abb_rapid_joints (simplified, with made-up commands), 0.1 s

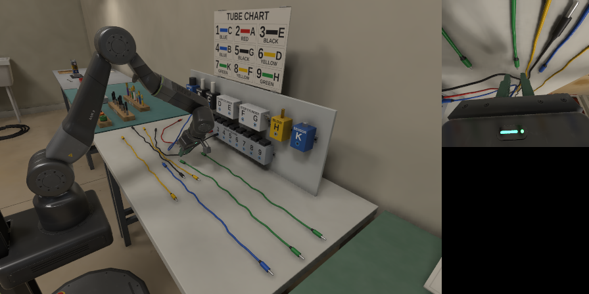R joints 4 41 81 35 73 -122, 536 39 916, -12 56 -82, -98 -21 0, 22. Torso joints 428. Base. Camera 106 -821 1422, 53 72 -45, 81 -59 1
MoveAbsJ [3.8,41.3,80.6,35.5,72.6,-121.7], v10, fine, tool0;
g_MoveTo 21.7;
Set_torso [427.9];
Set_base [0.0,0.0,0.0];

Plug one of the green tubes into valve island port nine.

MoveAbsJ [3.7,41.5,80.4,34.8,73.2,-122.3], v30, fine, tool0;
Set_base [0.2,0.0,0.0];
